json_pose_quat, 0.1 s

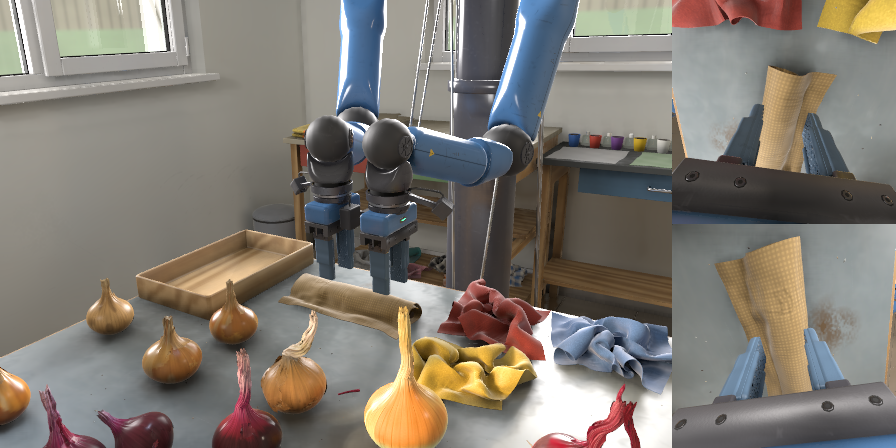R 518 13 68, -3 0 -100, -100 1 3, 43. L 520 124 69, -3 0 -100, 100 0 -3, 43. Base. Camera 1262 589 452, -75 -58 -31, -60 80 -3
{"right": {"position": [0.518, 0.013, 0.068], "rotation": [0.011, 0.704, -0.710, -0.012], "gripper": 0.043}, "left": {"position": [0.520, 0.124, 0.069], "rotation": [0.008, -0.707, -0.707, 0.010], "gripper": 0.043}, "base": [0.000, 0.000, 0.000]}

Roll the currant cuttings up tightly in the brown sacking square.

{"right": {"position": [0.534, -0.003, 0.067], "rotation": [0.021, 0.704, -0.710, -0.027], "gripper": 0.036}, "left": {"position": [0.536, 0.118, 0.067], "rotation": [0.026, -0.707, -0.707, 0.024], "gripper": 0.036}}
